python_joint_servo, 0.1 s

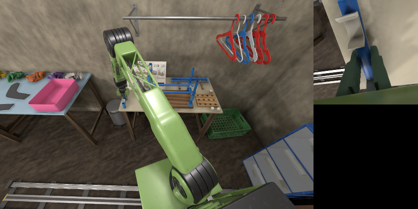R joints -13 61 93 0 26 28, 903 199 11, 0 0 -100, -26 -96 0, 19. Torso joints 711. Base. Camera 14 169 890, 62 -22 -75, -33 -95 0
arm.servo_j([-0.231, 1.062, 1.631, 0.004, 0.451, 0.494])
arm.gripper.move(0.019)
torso.move(0.711)
base.move(0.000, 0.000, 0.000)

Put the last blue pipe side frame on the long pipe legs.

arm.servo_j([-0.231, 1.053, 1.634, 0.004, 0.457, 0.494])
arm.gripper.move(0.000)
